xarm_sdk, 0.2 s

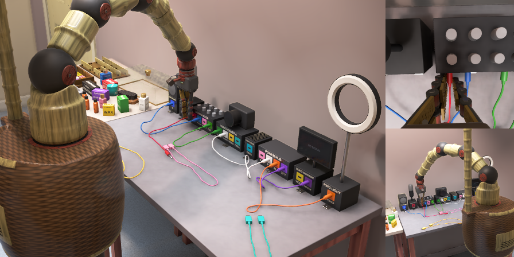R 711 273 855, 4 0 -100, -4 -100 0, 11. Base. Camera -467 -1245 1697, 56 71 -43, 78 -62 0
arm.set_servo_cartesian([711.1, 273.3, 854.6, 179.8, -2.0, -2.4])
arm.set_gripper_position(69)
base.move(0.0, 0.0, 0.0)

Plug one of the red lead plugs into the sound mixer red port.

arm.set_servo_cartesian([728.9, 273.4, 859.9, 180.1, -4.1, -2.5])
arm.set_gripper_position(0)
base.move(0.2, 0.0, 0.0)
